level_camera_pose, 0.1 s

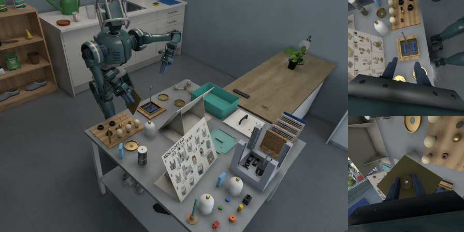R -212 954 1289, 63 75 -21, -65 66 39, 31. L -19 908 1615, -29 84 -45, -45 30 84, 45. Base. Camera 1193, 5 63 77, 100 -8 0
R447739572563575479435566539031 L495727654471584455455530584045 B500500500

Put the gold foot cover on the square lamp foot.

R449737575568572491446559560001 L497727658464576445433520571045
